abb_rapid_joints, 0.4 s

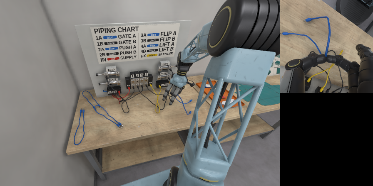R joints 36 18 12 108 -4 56 -137, 584 -257 175, -3 3 -100, -41 91 3, 0, tips 0 -11 157, 30 95 177, 0 7 159, -30 94 176. Torso joints 469. Base. Head -16 40. Camera 22 180 750, 74 -21 -64, -28 -96 0
MoveAbsJ [36.2,18.5,11.7,108.2,-3.6,55.8,-136.9], vmax, fine, tool0;
g_MoveTo 0.0;
Set_thumb [0.0,-11.0,157.1];
Set_index [30.3,94.8,176.5];
Set_middle [0.0,7.1,158.5];
Set_ring [-30.3,94.0,175.9];
Set_torso [468.5];
Set_base [0.0,0.0,0.0];
Set_head [-16.1,40.0];

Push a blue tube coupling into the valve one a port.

MoveAbsJ [33.8,20.9,12.0,116.8,-4.6,44.9,-133.1], vmax, fine, tool0;
Set_thumb [0.0,4.1,146.3];
Set_index [30.3,95.0,176.5];
Set_middle [0.0,-16.9,140.8];
Set_ring [-30.3,94.6,176.1];
Set_base [0.1,0.0,0.0];
